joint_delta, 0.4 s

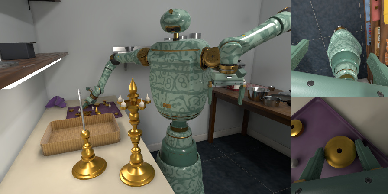R joints 56 90 -114 75 5 -25 -31, 260 -784 20, 35 -61 -71, -87 -50 0, 57. L joints 25 123 -21 144 133 -78 95, 256 365 284, -1 0 -100, 57 -82 0, 110. Torso joints 358. Base. Camera 1003 593 523, -71 -64 -28, -66 75 -3

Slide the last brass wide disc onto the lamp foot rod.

R510526519530548491434490 L503500497500500500498500 B500500500
